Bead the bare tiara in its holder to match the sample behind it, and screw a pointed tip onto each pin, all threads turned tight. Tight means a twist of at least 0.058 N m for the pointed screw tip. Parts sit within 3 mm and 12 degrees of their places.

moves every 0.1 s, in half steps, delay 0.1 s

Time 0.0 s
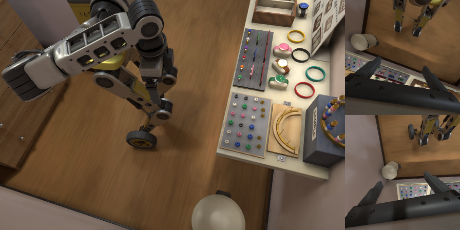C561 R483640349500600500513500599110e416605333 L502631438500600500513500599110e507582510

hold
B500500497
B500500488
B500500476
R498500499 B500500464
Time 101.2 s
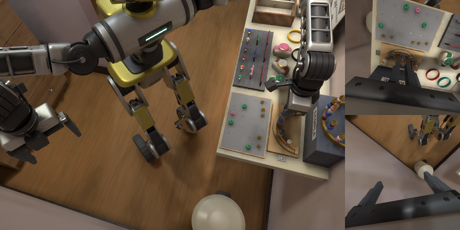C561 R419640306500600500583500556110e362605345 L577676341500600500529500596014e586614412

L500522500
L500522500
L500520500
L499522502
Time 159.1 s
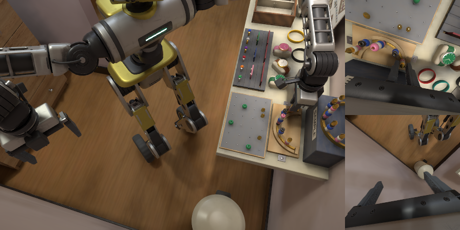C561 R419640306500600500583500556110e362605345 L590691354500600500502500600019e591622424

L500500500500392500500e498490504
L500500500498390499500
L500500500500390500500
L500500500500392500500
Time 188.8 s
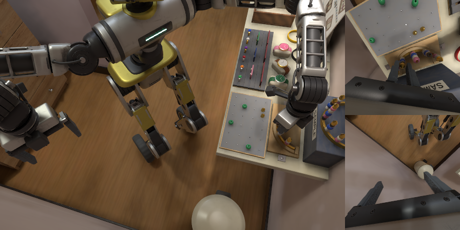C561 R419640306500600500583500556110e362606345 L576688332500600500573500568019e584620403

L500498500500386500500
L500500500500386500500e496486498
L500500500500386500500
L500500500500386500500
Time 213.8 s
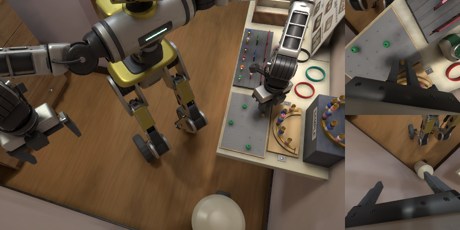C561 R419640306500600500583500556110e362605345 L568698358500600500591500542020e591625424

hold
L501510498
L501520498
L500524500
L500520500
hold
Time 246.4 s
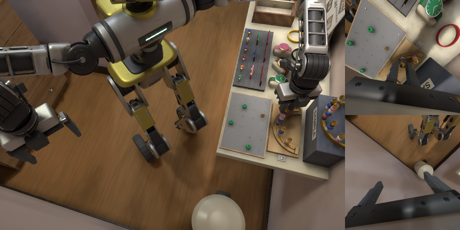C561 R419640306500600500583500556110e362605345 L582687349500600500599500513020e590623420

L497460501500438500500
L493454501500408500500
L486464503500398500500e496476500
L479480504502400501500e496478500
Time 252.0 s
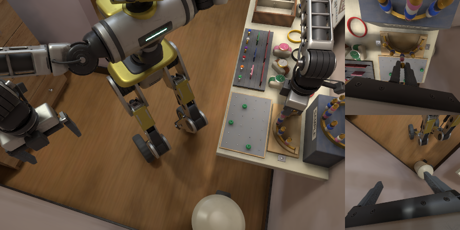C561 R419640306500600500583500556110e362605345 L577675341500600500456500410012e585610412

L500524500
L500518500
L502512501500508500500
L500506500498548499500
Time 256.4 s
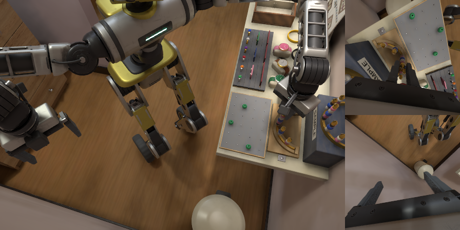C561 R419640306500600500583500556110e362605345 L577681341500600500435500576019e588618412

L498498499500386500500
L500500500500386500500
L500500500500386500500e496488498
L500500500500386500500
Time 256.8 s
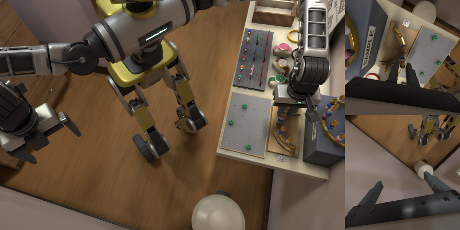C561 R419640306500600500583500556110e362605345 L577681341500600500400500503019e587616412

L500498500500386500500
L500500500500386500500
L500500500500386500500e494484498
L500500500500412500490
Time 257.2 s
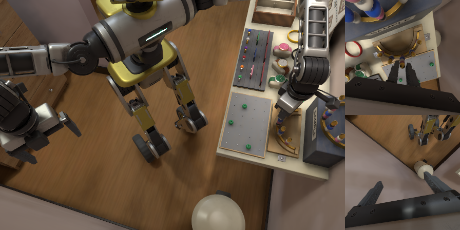C561 R419640306500600500583500556110e362605345 L577681341500600500431500428019e586614412

L500500500500454500500
hold
hold
L500500500500528500500
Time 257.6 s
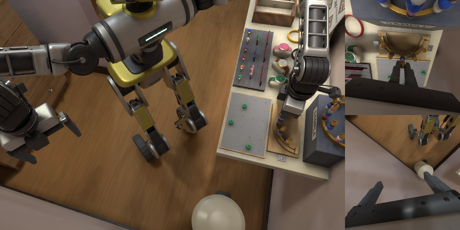C561 R419640306500600500583500556110e362605345 L577681341500600500457500410012e586612412

L500500500500572500496
L500500500500602500500
L500500500500612500500
L500500500500614500500e502506501
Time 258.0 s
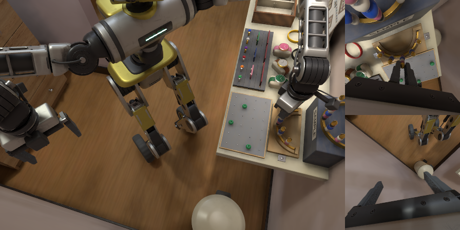C561 R419640306500600500583500556110e362605345 L577681341500600500416500446012e586614412

L500500500500614500500
L500500500500614500500
L500500500500614500500
L500500500500614500500
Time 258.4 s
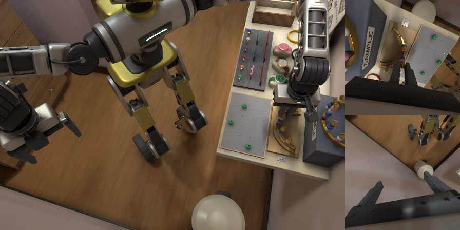C561 R419640306500600500583500556110e362605345 L577681341500600500403500526012e587616412

L500500500500614500500e501502503
L500500500500614500500
L500500500500614500500
L500500500500614500500
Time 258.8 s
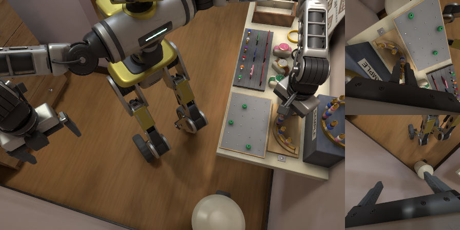C561 R419640306500600500583500556110e362605345 L577681341500600500454500589012e587617412

L500500500500614500500
L500500500500614500500
L500500500500614500500e501502503
L500500500500614500500
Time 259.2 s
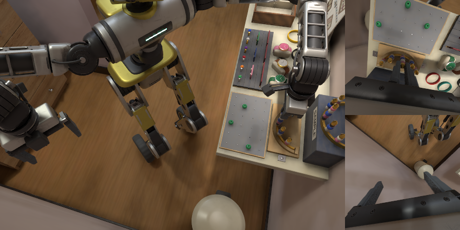C561 R419640306500600500583500556110e362605345 L577681341500600500536500593012e588620412

L500500500500614500500
L500500500500614500500
L500500500500614500500
L500500500500588500500e500500500
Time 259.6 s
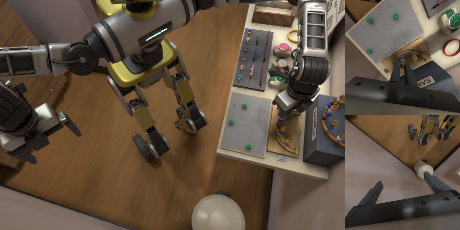C561 R419640306500600500583500556110e362605345 L577681341500600500593500536012e588621413

L500500500500544500500
hold
hold
L500500500500500500510
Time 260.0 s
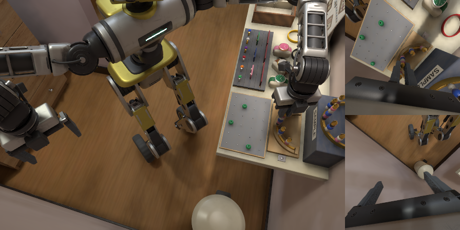C561 R419640306500600500583500556110e362605345 L577681341500600500600500507012e588621413

L500500500500500500507
hold
hold
L500500500500492500500
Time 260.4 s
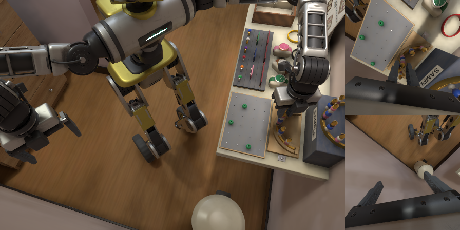C561 R419640306500600500583500556110e362605345 L577681341500600500600500507019e588621413

L500500500500454500500
L500500500500412500500
L500500500500390500500
L500500500500386500500e498490499
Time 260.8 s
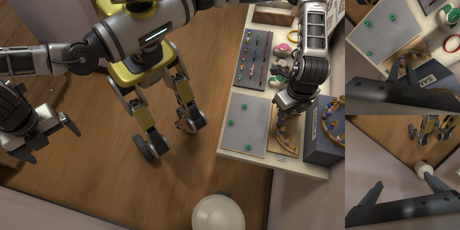C561 R419640306500600500583500556110e362605345 L577681342500600500588500548019e588621413

L500500500500386500500
L500498500500386500500
L500500500500386500500
L500500500500386500500e497490501
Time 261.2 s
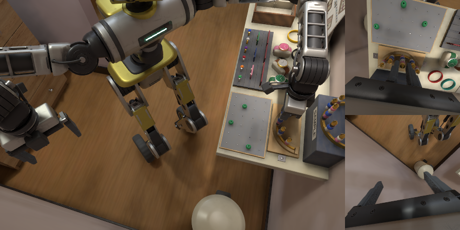C561 R419640306500600500583500556110e362605345 L577681341500600500523500597019e588620412

L500500500499386502500
L500500500500386500500
L502500501500386500500e498490499
L500500500500386500500
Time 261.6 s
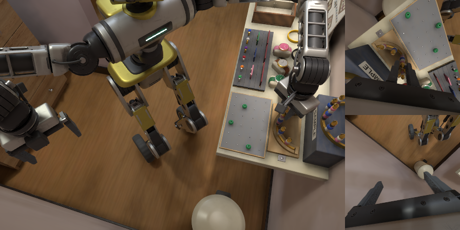C561 R419640306500600500583500556110e362605345 L577681342500600500443500582019e588618412

L498500499500386500500
L500500500500386500500
L500500500500386500500e496486498
L500500500500386500500
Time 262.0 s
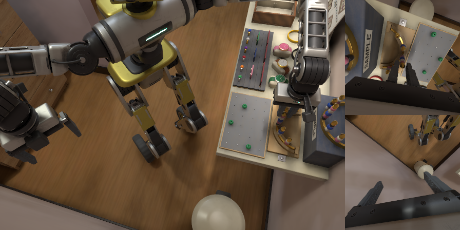C561 R419640305500600500583500556110e362605345 L577681341500600500401500513019e587617412

L500500500500386500500
L500500500500386500500
L500500500500386500500e496486500
L500500500500394500490
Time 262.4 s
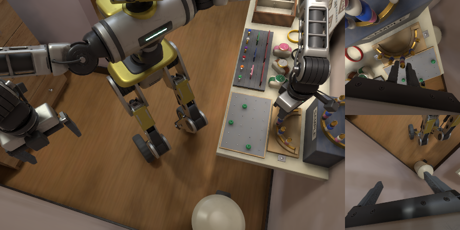C561 R419640306500600500583500556110e362605345 L577681341500600500424500435019e587614412

L500498500500432500500
L500500500500474500500
L500500500500496500496
L500500500500508500500
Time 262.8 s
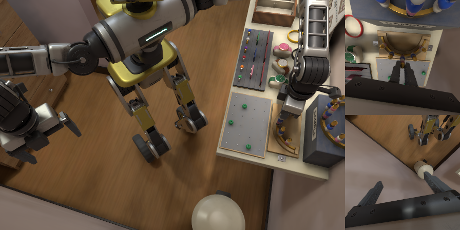C561 R419640305500600500583500556110e362605345 L577681341500600500456499410012e586612412

L500500500501548498496
L500500500500590500500
L500500500500610500500
L500500500500614500500e502506501
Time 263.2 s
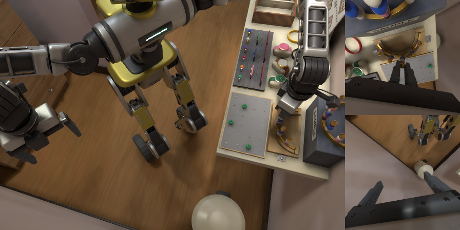C561 R419640306500600500583500556110e362605345 L577681341500600500422500437012e586614412

L500500500500614500500
L500500500500614500500
L500500500500614500500
L500500500500614500500
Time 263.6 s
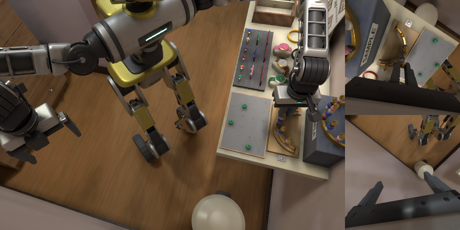C561 R419640306500600500583500556110e362605345 L577681341500600500403500526012e587616412

L500500500500614500500e501502503
L500500500500614500500
L500500500500614500500
L500500500500614500500
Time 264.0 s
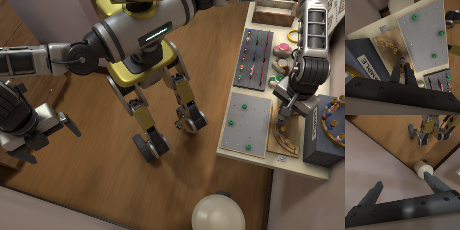C561 R419640306500600500583500556110e362605345 L577681341500600500445500584012e587617412

L500500500500614500500
L500500500500614500500
L500500500500614500500e501502503
L500500500500612500500
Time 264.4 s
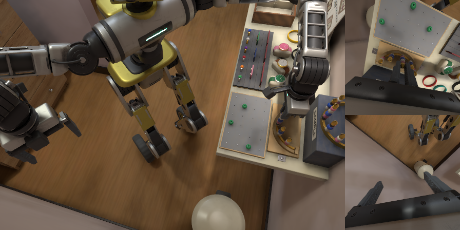C561 R419640306500600500583500556110e362605345 L577681341500600500526500597012e588620412

L500500500500614500500
L500500500500614500500
L500500500500614500500
L500500500500606500500e500502500
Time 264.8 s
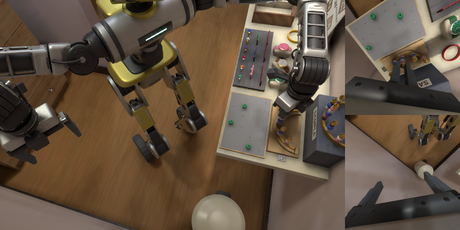C561 R419640305500600500583500556110e362605345 L577681341500600500589500546012e588621412

L500500500500568500500
hold
L500500500500504500500
hold
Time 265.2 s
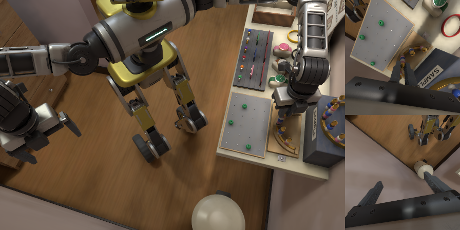C561 R419640306500600500583500556110e362605345 L577681341500600500600500507012e588622413

L500500500500500500510
L500500500500500500507
hold
hold
L500500500500492500500
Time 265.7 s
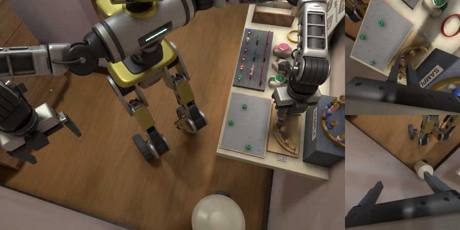C561 R419640306500600500583500556110e362605345 L577681341500600500600500507019e588622413

L500500500500454500500
L500500500500412500500
L500500500500390500500
L500498500500386500500e498490499
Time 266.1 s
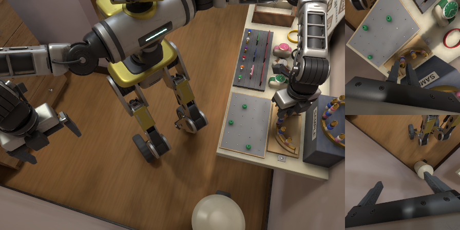C561 R419640306500600500583500556110e362605345 L577681341500600500592500539019e588621413

L500498500500386500500
L500500500500386500500
L500502500500386500500e498492499
L500500500500386500500
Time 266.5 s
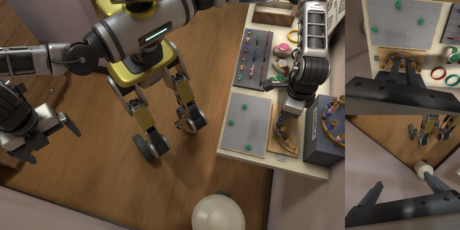C561 R419640306500600500583500556110e362605345 L577681341500600500533500594019e588620412

L500498500500386500500
L500500500500386500500e497488501
L500500500498386499500
L500500500500386500500
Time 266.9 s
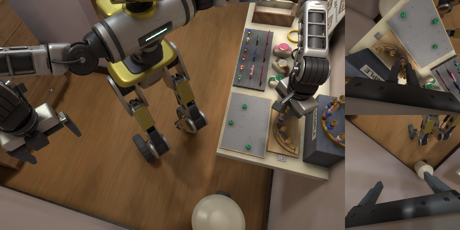C561 R419640306500600500583500556110e362605345 L577681341500600500443500582019e587617412

L500500500500386500500
L500500500500386500500
L500500500500386500500e497488501
L500500500500386500500
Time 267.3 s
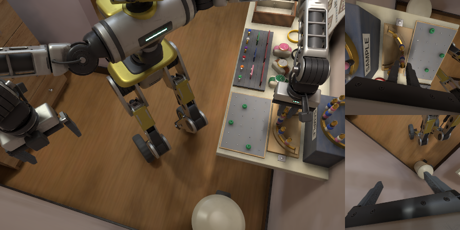C561 R419640305500600500583500556110e362605345 L577681342500600500403500523019e587617412

L500500500500386500500
L500500500500386500500
L500500500500386500500e494484498
L500500500500394500490
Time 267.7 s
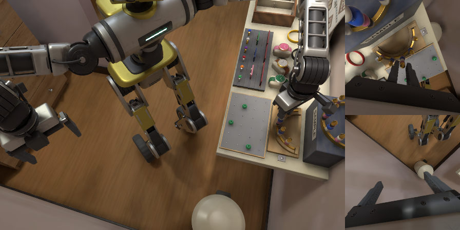C561 R419640306500600500583500556110e362605345 L577681342500600500424500435019e586614412

L500498500500432500500
L500500500500474500500
L500500500500496500496
L500500500500508500500
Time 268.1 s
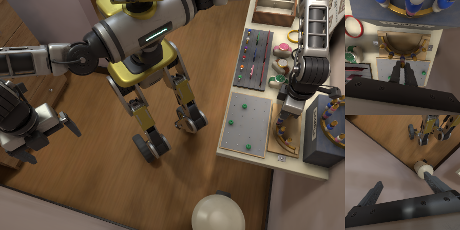C561 R419640305500600500583500556110e362605345 L577681341500600500456500410012e586612412

L500500500500548500500
L500500500500590500500
L500500500500610500500
L500500500500612500500e503506503
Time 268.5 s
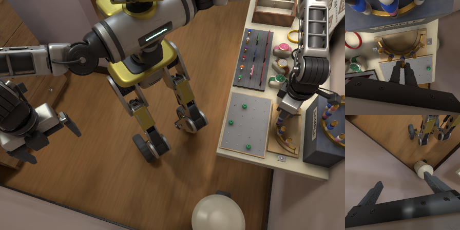C561 R419640306500600500583500556110e362605345 L577681341500600500429500430012e586614412

L500500500500614500500
L500500500500614500500
L500500500500614500500
L500500500500614500500
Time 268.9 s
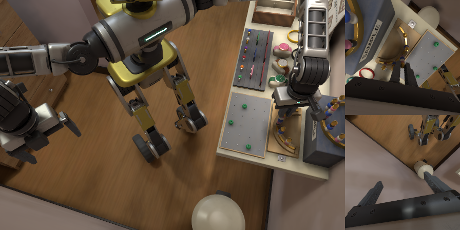C561 R419640306500600500583500556110e362605345 L577681341500600500400500505012e587616412

L500500500500614500500e501504503
L500500500500614500500
L500500500500614500500
L500500500500614500500
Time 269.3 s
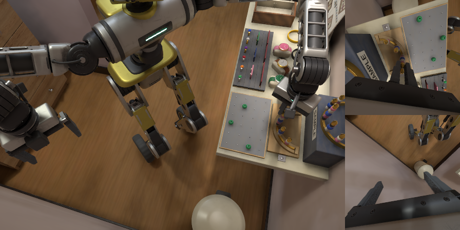C561 R419640305500600500583500556110e362605345 L577681341500600500437500577012e587618412

L500500500500614500500
L500500500500614500500e501502503
L500500500500614500500
L500500500500614500500
